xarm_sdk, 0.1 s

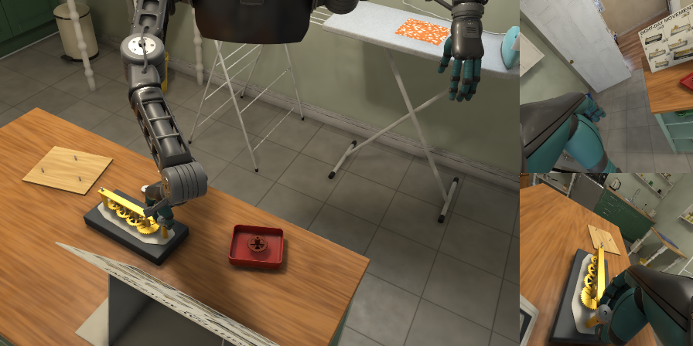R 602 -180 102, 0 0 -100, -77 -63 0, 30, tips 14 24 124, 24 69 125, 6 69 125, -10 41 61. L 381 467 378, 0 0 -100, -100 0 0, 96, tips 15 12 123, 21 -106 124, 4 -106 125, -13 -107 122. Base. Camera 1291 45 906, -73 0 -68, -3 100 3
right.set_servo_cartesian([602.3, -180.2, 102.2, -179.7, 0.0, -50.8])
right.set_gripper_position(262)
right.move_thumb(13.9, 24.3, 123.6)
right.move_index(23.7, 68.5, 124.8)
right.move_middle(5.8, 69.4, 125.0)
right.move_ring(-9.9, 40.6, 61.1)
left.set_servo_cartesian([381.4, 467.3, 377.5, -180.0, 0.0, -90.0])
left.set_gripper_position(850)
left.move_thumb(15.0, 12.0, 123.1)
left.move_index(21.1, -105.6, 124.2)
left.move_middle(4.0, -106.2, 125.3)
left.move_ring(-12.6, -106.9, 121.5)
base.move(0.0, 0.0, 0.0)

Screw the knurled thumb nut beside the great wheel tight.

right.set_servo_cartesian([602.4, -181.1, 102.2, -179.7, 0.0, -30.3])
right.set_gripper_position(268)
right.move_thumb(14.9, 23.7, 124.4)
right.move_index(23.7, 68.7, 124.8)
right.move_middle(5.8, 69.6, 125.0)
right.move_ring(-9.9, 40.1, 64.7)
left.set_servo_cartesian([381.4, 467.1, 377.4, -180.0, 0.0, -90.0])
base.move(-0.1, -0.2, 0.0)
